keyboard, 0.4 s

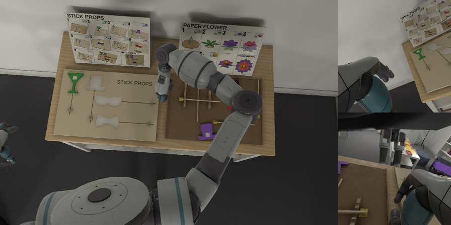R 11 1434 451, 18 98 -7, -46 2 -89, 5, tips 24 40 133, 27 76 136, 9 54 93. L -658 1233 157, 0 100 0, 13 0 -99, 119, tips 21 14 152, 30 -130 154, 6 -130 154. Base. Camera 1504, 1 97 24, 100 -1 0

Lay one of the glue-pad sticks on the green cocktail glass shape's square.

R> d93 f2 s13 k1 q13 l2
